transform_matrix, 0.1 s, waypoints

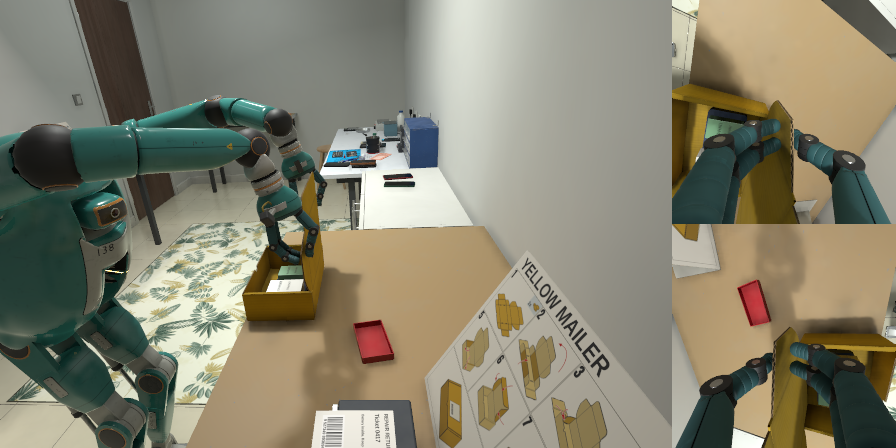R 656 -147 990, 31 0 -95, -95 3 -31, 12, tips 0 -15 145, 12 15 147, -12 14 147. L 648 149 990, 31 -1 -95, 91 30 29, 5, tips 0 11 144, 12 -12 145, -12 -10 146. Base. Camera 800 -854 1357, -9 91 -39, 100 7 -7
right matrix: -0.028 -0.950 0.310 0.656 -1.000 0.030 0.002 -0.147 -0.012 -0.310 -0.951 0.990; gripper: 0.012; thumb: 0.000 -0.015 0.145; index: 0.012 0.015 0.147; middle: -0.012 0.014 0.147
left matrix: -0.282 0.908 0.309 0.648 0.954 0.299 -0.008 0.149 -0.100 0.293 -0.951 0.990; gripper: 0.005; thumb: 0.000 0.011 0.144; index: 0.012 -0.012 0.145; middle: -0.012 -0.010 0.146
base: 0.000 0.000 0.000

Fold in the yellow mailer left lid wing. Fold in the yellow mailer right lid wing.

right matrix: -0.020 -0.949 0.314 0.657 -1.000 0.023 0.005 -0.147 -0.012 -0.314 -0.949 0.988; gripper: 0.000; thumb: 0.000 -0.006 0.141; index: 0.012 0.008 0.144; middle: -0.012 0.007 0.144
left matrix: -0.282 0.908 0.309 0.648 0.954 0.299 -0.007 0.149 -0.099 0.293 -0.951 0.988; gripper: 0.000; thumb: 0.000 -0.003 0.138; index: 0.012 -0.002 0.142; middle: -0.012 0.001 0.141
